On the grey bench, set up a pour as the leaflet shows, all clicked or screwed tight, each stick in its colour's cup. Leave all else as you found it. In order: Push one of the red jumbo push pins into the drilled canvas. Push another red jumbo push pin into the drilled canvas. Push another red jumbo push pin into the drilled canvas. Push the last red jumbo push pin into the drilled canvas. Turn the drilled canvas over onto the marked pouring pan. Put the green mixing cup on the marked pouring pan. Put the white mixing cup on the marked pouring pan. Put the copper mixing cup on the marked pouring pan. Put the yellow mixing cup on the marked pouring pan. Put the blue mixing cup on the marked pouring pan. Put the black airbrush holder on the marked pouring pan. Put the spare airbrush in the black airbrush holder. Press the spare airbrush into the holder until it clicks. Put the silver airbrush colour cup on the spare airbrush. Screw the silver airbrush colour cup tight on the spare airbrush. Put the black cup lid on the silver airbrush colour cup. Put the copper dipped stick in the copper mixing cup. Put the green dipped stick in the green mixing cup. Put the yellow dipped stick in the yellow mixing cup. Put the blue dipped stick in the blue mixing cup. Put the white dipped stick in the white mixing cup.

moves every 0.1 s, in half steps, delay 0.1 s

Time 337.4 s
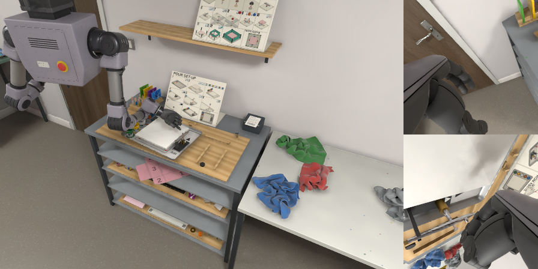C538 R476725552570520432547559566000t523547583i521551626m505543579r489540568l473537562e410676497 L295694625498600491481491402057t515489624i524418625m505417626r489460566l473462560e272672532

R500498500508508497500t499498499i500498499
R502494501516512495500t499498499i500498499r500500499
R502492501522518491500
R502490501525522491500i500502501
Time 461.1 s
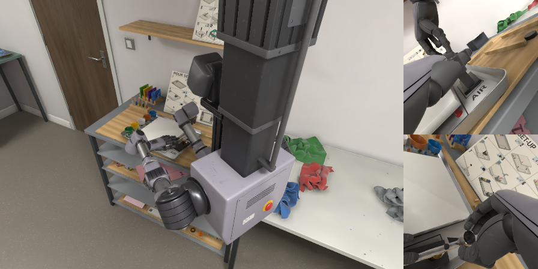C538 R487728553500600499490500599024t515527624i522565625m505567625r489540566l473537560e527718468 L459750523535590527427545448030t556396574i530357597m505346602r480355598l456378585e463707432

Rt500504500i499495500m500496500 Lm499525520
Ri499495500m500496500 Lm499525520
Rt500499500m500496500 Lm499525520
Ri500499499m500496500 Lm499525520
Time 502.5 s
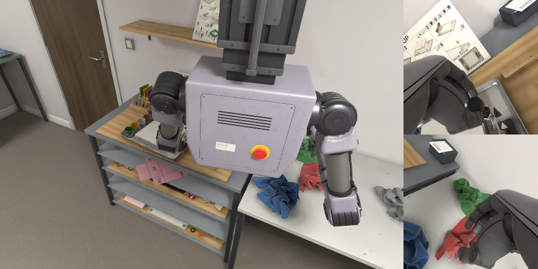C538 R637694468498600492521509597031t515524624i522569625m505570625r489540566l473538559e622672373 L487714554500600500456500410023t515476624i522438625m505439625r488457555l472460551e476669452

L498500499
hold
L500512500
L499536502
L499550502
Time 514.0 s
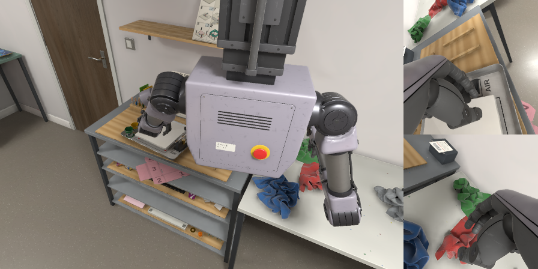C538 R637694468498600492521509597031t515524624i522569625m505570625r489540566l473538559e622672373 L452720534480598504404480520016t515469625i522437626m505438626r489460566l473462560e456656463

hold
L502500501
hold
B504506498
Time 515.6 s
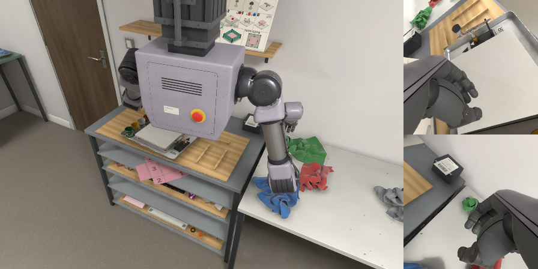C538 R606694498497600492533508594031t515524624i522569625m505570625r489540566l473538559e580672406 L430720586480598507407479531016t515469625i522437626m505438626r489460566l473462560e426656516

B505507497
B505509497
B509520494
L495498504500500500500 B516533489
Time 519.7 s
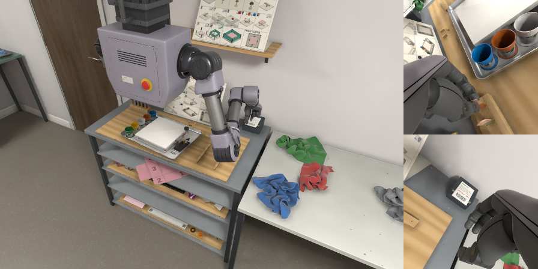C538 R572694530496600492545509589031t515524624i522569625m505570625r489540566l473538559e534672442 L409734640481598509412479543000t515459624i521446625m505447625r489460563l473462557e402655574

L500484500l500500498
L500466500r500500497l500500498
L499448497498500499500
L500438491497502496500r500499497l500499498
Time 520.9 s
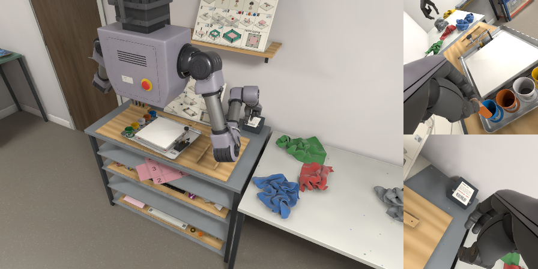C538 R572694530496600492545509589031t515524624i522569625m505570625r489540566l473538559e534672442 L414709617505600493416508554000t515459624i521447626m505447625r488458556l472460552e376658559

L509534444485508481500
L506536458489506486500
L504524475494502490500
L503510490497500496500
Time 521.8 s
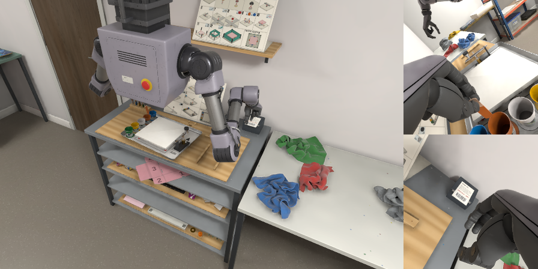C538 R572694530496600492545509589031t515524624i522569625m505570625r489540566l473538559e534672442 L416716605517597484421523557000t515459624i521447626m505447625r488458556l472460552e373660553

L498538504490496506500
L500552504490496506500
L499552502
L500548500
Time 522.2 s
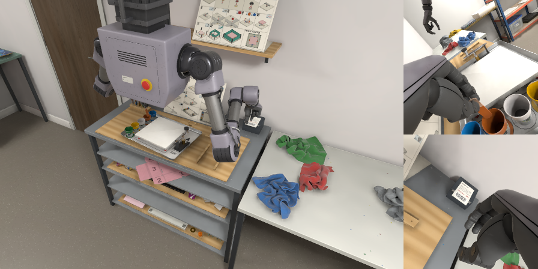C538 R572694530496600492545509589031t515524624i522569625m505570625r489540566l473538559e534672442 L416722606514597479419524554000t515459624i521447626m505447625r488458556l472460552e379662556

L500542500
L500532500
L500522500
L500514500
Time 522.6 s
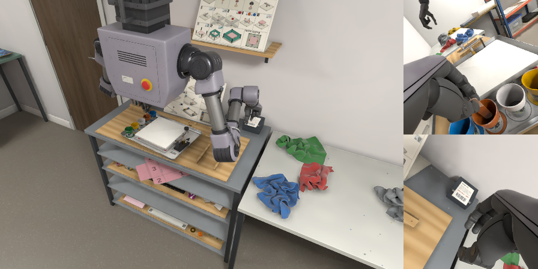C538 R572694530496600492545509589031t515524624i522569625m505570625r489540566l473538559e534672442 L416731606514597479419523554000t515459624i521447626m505447625r488458556l472460552e386663558

hold
hold
hold
Lt501495498i500504498m500503499
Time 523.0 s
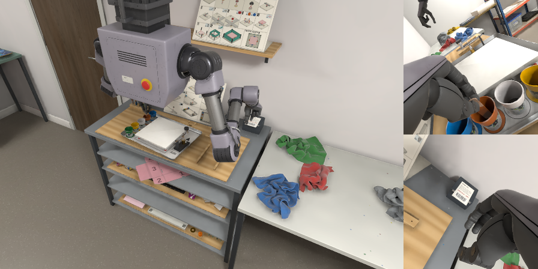C538 R572694530496600492545509589031t515524624i522569625m505570625r489540566l473538559e534672442 L416733606514597479419523554000t515459624i521447626m505447625r488458556l472460552e386663558

Lt501500500i500501500m500501500
Lt500501500i500499500m500499500
Li500499500
Li500499500m500498500
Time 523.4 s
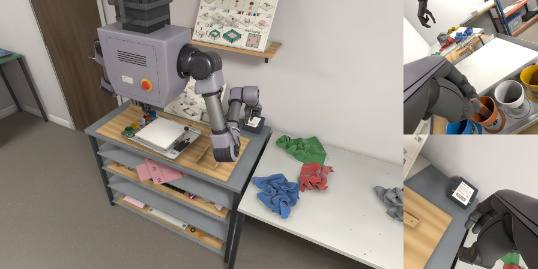C538 R572694530496600492545509589031t515524624i522569625m505570625r489540566l473538559e534672442 L416733606514597479419523554000t515461624i521446626m505446625r488458556l472460552e386663558

Lt500501500i500498500
Lt500505500i500495500m500495500
Lt500509500i501492500m500492500r500501505l500501504
Lt500509500i501492500m500492500r500502506l501502505
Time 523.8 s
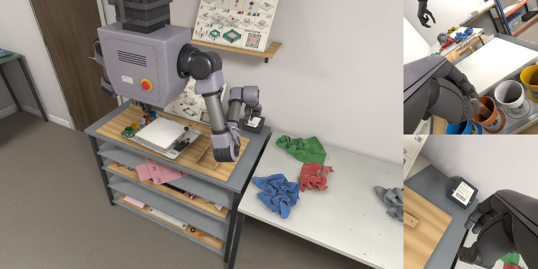C538 R572694530496600492545509589031t515524624i522569625m505570625r489540566l473538559e534672442 L416733606514597479419523554005t515463624i521442626m505443625r488458556l472460552e386663558

Lr500501508l501502506
Lm500497500r500501505l500501504
Lr500500504l500500503
hold
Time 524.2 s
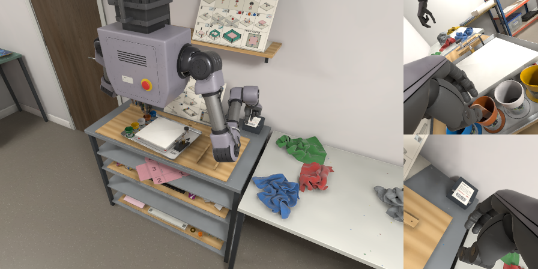C538 R572694530496600492545509589031t515524624i522569625m505570625r489540566l473538559e534672442 L416733606514597479419523554019t515470624i522436626m505436625r489460564l473463558e386663558

hold
hold
hold
hold
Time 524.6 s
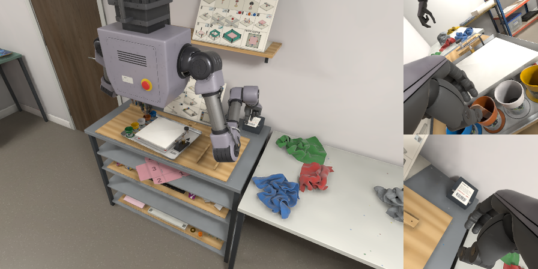C538 R572694530496600492545509589031t515524624i522569625m505570625r489540566l473538559e534672442 L416733606514597479419523554020t515471624i522436626m505435625r489460566l473462559e386663558

hold
L497490501
L495470502
L490458515505498503500
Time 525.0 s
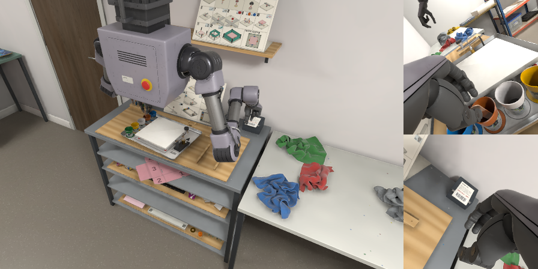C538 R572694530496600492545509589031t515524624i522569625m505570625r489540566l473538559e534672442 L415730606514597479419523554020t515471624i522436626m505435625r489460566l473462559e384663557

L483458536514496507500
L479464559524494510500
L476476573530492511500
L477486580535492511500
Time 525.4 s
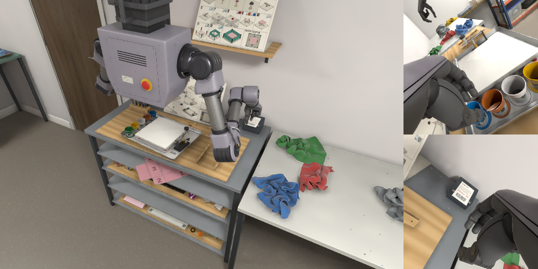C538 R572694530496600492545509589031t515524624i522569625m505570625r489540566l473538559e534672442 L411723617508600494416510553020t515471624i522436626m505435625r489460566l473462559e379660558

L476490585538492513500
L475492584538492513500
L477494576534492513500
L479494568530492511500
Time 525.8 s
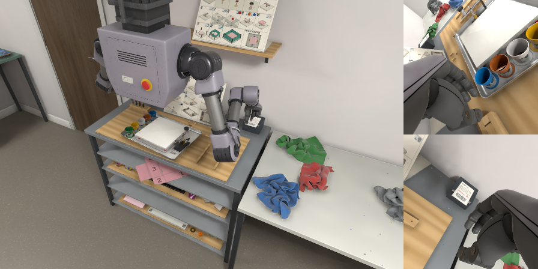C538 R572694530496600492545509589031t515524624i522569625m505570625r489540566l473538559e534672442 L406721632500599517413492549020t515471624i522436626m505435625r489460566l473462559e379659561

L483494559527492509500
L489496539520496506500
L494498520510498503500
hold
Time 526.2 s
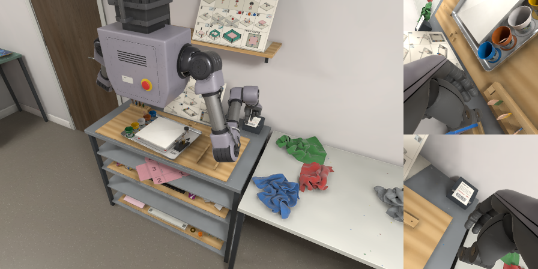C538 R572694530496600492545509589031t515524624i522569625m505570625r489540566l473538559e534672442 L403720644493594532412479543020t515471624i522436626m505435625r489460566l473462559e380658563

L500502500
hold
L501514498t500499500i500502500m500501500
L500536496t500494499i500504499m500503499r500500499l500500499
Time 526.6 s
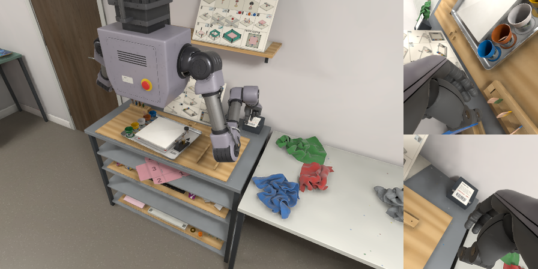C538 R572694530496600492545509589031t515524624i522569625m505570625r489540566l473538559e534672442 L402721644493594532412479543020t515471624i522436626m505436625r489460566l473462559e381658563

L501554494t500499500i500502500m500502500r500500501l500500501
L501556494t500497499i500502499m500502499r500501500l500500501
L500546496t500501500i500499500m500500501r500500501l500500501
L499534497
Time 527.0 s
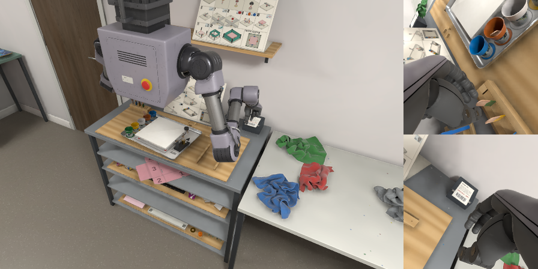C538 R572694530496600492545509589031t515524624i522569625m505570625r489540566l473538559e534672442 L403730643493595532412479543014t515468624i522439625m505438625r489460566l473462560e384659563

L500522500
hold
L500502500m500500499
hold
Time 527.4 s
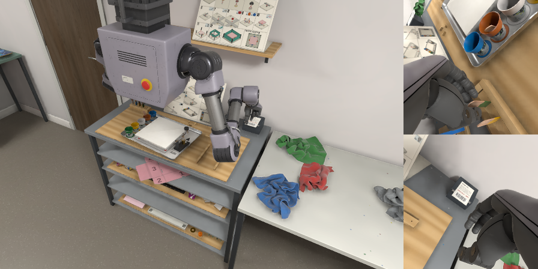C538 R572694530496600492545509589031t515524624i522569625m505570625r489540566l473538559e534672442 L403734643493594532412479543015t515468624i522438625m505437626r489460567l473462560e387659564

hold
Lt500498500i500503500m500504500
Lt500497500i500504500
Li500504500m500504500
Lt500497500i500505500m500505500
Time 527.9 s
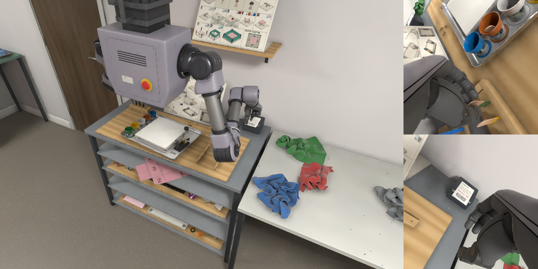C538 R572694530496600492545509589031t515524624i522569625m505570625r489540566l473538559e534672442 L403734643493594532412479543010t515466624i521441625m505441625r489460567l473462560e387660564

Lt500497500i500505500
Li500505500m500505500
Lt500497500i500505500m500505500
Lt500497500i500504500
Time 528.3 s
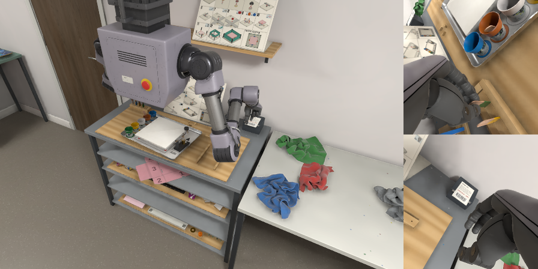C538 R572694530496600492545509589031t515524624i522569625m505570625r489540566l473538559e534672442 L403734643493594532412479543002t515463624i521446625m505446625r489460567l473462560e387660564

Lm500503500
Li500502499m500501499r500500499l500500499
Lt501493497i500504498m500503498r500500497l500500498
Lt501489496i500505497m500504497l500500497
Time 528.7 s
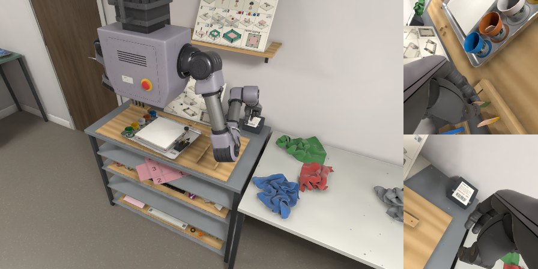C538 R572694530496600492545509589031t515524624i522569625m505570625r489540566l473538559e534672442 L403734643493594532412479543000t515463624i521448626m505448625r489460566l473462560e387659564

Lr500500497
Li500506498m500504498r500500497l500500498
Lr500500497l500500498
Lr500500497l500500498
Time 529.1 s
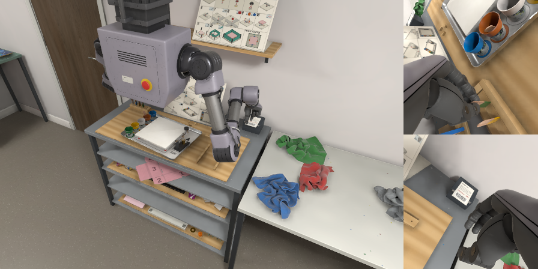C538 R572694530496600492545509589031t515524624i522569625m505570625r489540566l473538559e534672442 L403734642493594532412479543000t515461624i521448625m505449625r489460562l473462556e387659564

Lr500500497l500500498
L499490502
L499474502r500499497l500499498
L497456496500502500500
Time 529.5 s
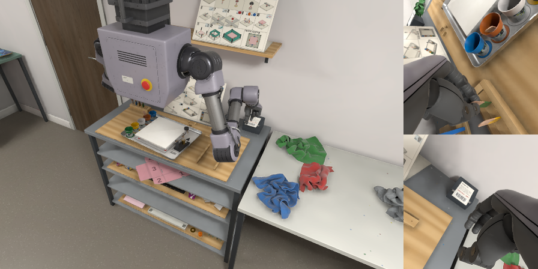C538 R572694530496600492545509589031t515524624i522569625m505570625r489540566l473538559e534672442 L403732643493594532412479543000t515461624i521448625m505449625r489460558l473462554e386659564

L498442486498504499500
L494434468498510499500t501490497r500499499l500499498
L492434442498520499500
L489442418496528498500
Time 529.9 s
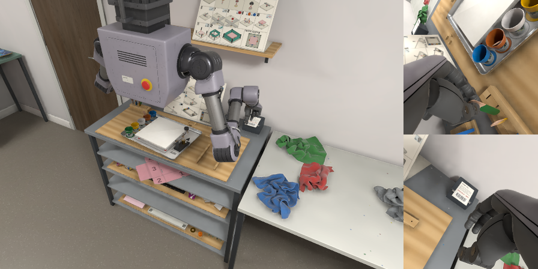C538 R572694531496600492545509589031t515524624i522569625m505570625r489540566l473538559e534672442 L402719637495595532415479549000t515461624i521448625m505449625r488458556l472461552e374658557

L489452404496532498500
L489462400495534497500
L490474398495534497500
L487482394496534495500
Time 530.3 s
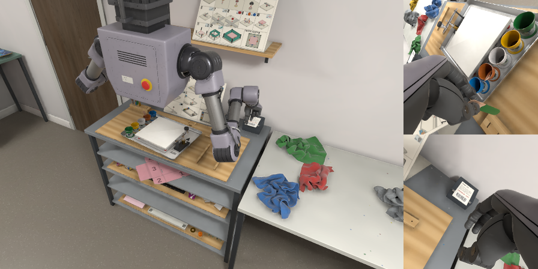C538 R572694531496600492545509589031t515524624i522569625m505570625r489540566l473538559e534672442 L400711616503595530429481568000t515461624i521448625m505449625r488458556l472461551e355650546

L487488394496534495500
L486492396495534497500
L488494392495536497500
L489500395495536497500
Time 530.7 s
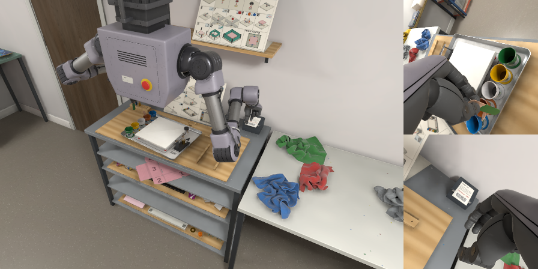C538 R572694530496600492545509589031t515524624i522569625m505570625r489540566l473538559e534672442 L398709597511596527444483581000t515461624i521448625m505449625r488458556l472461551e343638542

L487508399495534497500
L489518404495532497500
L489524413495530497500
L491528426496526498500
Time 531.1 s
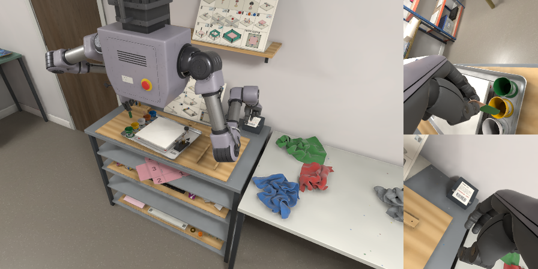C538 R572694530496600492545509589031t515524624i522569625m505570625r489540566l473538559e534672442 L396712575519596520467487594000t515461624i521448625m505449625r488458556l472461551e333623539

L493526435496520498500
L494520454498514499500
L498508478
hold
